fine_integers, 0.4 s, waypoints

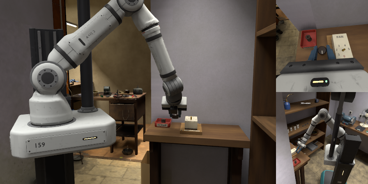R -15 561 80, -59 42 -69, 58 81 -1, 30. Base. Camera 916 -9 323, -92 37 -12, 37 93 -1
-1508,56069,8005,-7229,-22381,-3015,2983,0,0,0

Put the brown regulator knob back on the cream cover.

2741,61817,10171,-7224,-22376,-3014,0,-3,3,0
